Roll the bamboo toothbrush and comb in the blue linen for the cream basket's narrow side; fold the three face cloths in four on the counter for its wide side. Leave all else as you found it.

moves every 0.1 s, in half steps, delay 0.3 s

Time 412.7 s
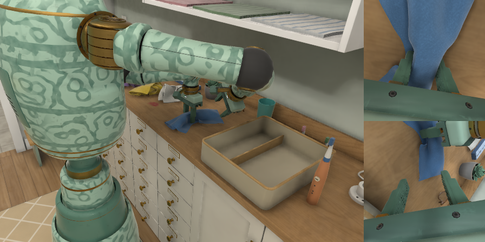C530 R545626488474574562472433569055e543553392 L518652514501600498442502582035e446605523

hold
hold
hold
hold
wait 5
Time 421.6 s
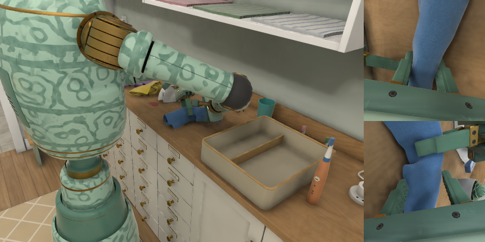C530 R530644513470563572476422558058e540575411 L518648515523579443470561573035e434610532

R495506509
R497504510
R497504510
R495504509
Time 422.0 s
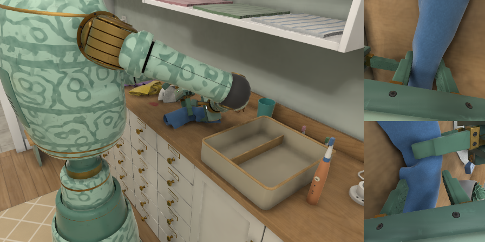C530 R529645515470563572476422558058e539576414 L518648515523579443470561573035e434610532

R494504511
R494502511
R496502511
R497502510
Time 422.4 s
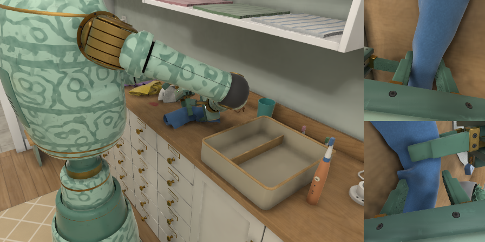C530 R528646518470563572476422558058e539576416 L518648515523579443470561573035e434610532

R497502510
R495502509
R496502507
hold
